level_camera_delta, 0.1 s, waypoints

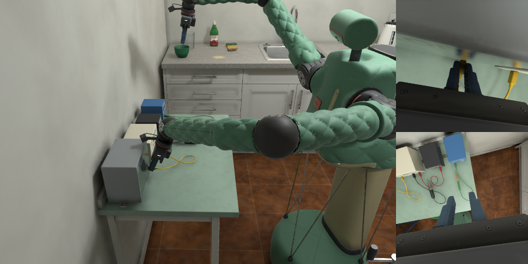R -80 362 1558, -20 98 1, 4 0 100, 28. L -206 764 1034, -43 90 2, 4 0 100, 11. Camera 816, -1 50 87, 100 2 0

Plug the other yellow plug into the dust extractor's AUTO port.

R500500500500500500500 L502501500500499501517
